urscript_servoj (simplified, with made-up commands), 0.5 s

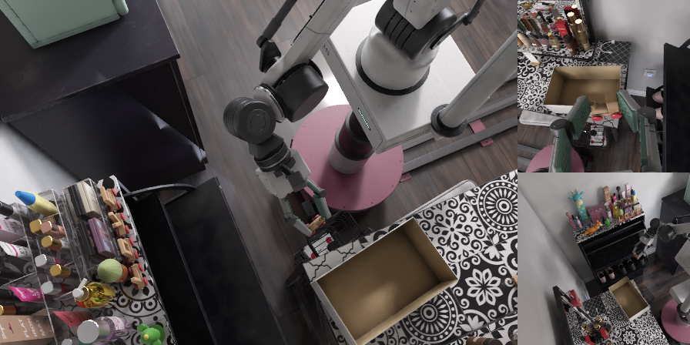R joints -16 11 135 51 91 -92, 430 317 1210, -23 74 -63, 95 31 2, 38. Torso joints 441. Camera 606 435 2118, -12 -27 -96, -92 40 0
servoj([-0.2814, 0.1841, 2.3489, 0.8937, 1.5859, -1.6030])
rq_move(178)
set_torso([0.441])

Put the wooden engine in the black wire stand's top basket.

servoj([-0.3848, 0.3291, 2.4918, 0.8060, 1.9558, -1.9200])
rq_move(182)
